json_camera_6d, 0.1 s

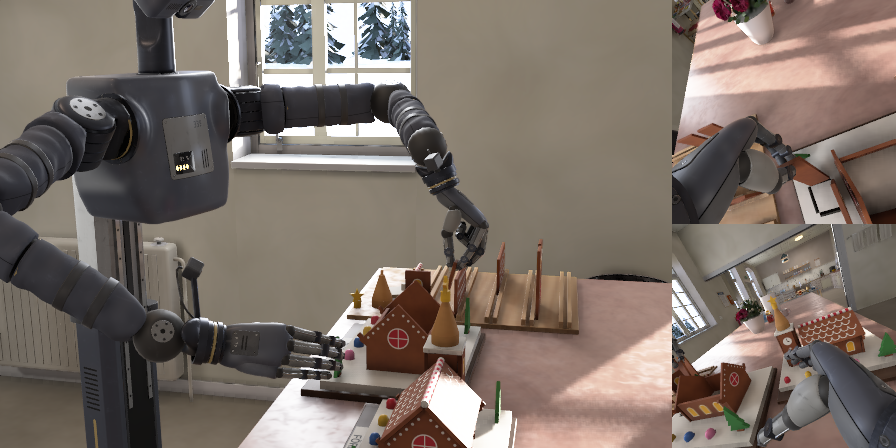R -45 185 1281, 58 27 77, 81 -9 -58, 96, tips 15 -12 123, 21 106 124, 4 106 125, -13 107 122, -28 104 102. L 226 70 1593, -23 97 8, -97 -23 11, 1, tips 15 -36 124, 24 -52 126, 7 -54 124, -10 -43 56, -22 -42 51. Base. Camera 1480, -2 -98 -22
{"right": {"position": [-0.045, 0.185, 1.281], "rotation": [0.089, -0.957, 0.275, 0.809, -0.092, -0.581], "gripper": 0.096, "thumb": [0.015, -0.012, 0.123], "index": [0.021, 0.106, 0.124], "middle": [0.004, 0.106, 0.125], "ring": [-0.013, 0.107, 0.122], "little": [-0.028, 0.104, 0.102]}, "left": {"position": [0.226, 0.070, 1.593], "rotation": [-0.122, 0.050, -0.991, -0.966, -0.233, 0.107], "gripper": 0.001, "thumb": [0.015, -0.036, 0.124], "index": [0.024, -0.052, 0.126], "middle": [0.007, -0.054, 0.124], "ring": [-0.010, -0.043, 0.056], "little": [-0.022, -0.042, 0.051]}, "base": [0.000, 0.000, 0.000]}

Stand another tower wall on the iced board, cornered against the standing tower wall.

{"right": {"position": [-0.045, 0.185, 1.280], "rotation": [0.089, -0.957, 0.275, 0.809, -0.092, -0.581], "gripper": 0.096, "thumb": [0.015, -0.012, 0.123], "index": [0.021, 0.106, 0.124], "middle": [0.004, 0.106, 0.125], "ring": [-0.013, 0.107, 0.122], "little": [-0.028, 0.104, 0.102]}, "left": {"position": [0.216, 0.070, 1.593], "rotation": [-0.124, 0.068, -0.990, -0.979, -0.169, 0.111], "gripper": 0.000, "thumb": [0.019, -0.053, 0.119], "index": [0.021, -0.042, 0.121], "middle": [0.006, -0.048, 0.121], "ring": [-0.010, -0.043, 0.056], "little": [-0.021, -0.042, 0.051]}, "base": [0.000, 0.000, 0.000]}
